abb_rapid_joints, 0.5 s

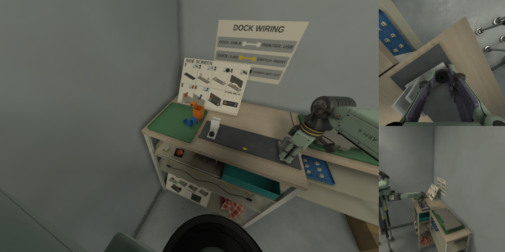R joints 76 111 -94 96 -69 84 142, 693 -235 886, 0 0 -100, -83 56 0, 25. Torso joints 611. Base. Head 23 42. Camera 232 33 1347, 68 29 -68, 39 -92 0
MoveAbsJ [75.9,111.5,-94.4,96.4,-69.0,83.5,142.2], vmax, fine, tool0;
g_MoveTo 24.9;
Set_torso [611.5];
Set_base [0.0,0.0,0.0];
Set_head [23.2,42.5];

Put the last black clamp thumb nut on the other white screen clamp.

MoveAbsJ [75.7,106.3,-89.8,96.0,-73.5,88.6,85.9], vmax, fine, tool0;
g_MoveTo 39.9;
Set_base [-0.1,-0.2,0.0];
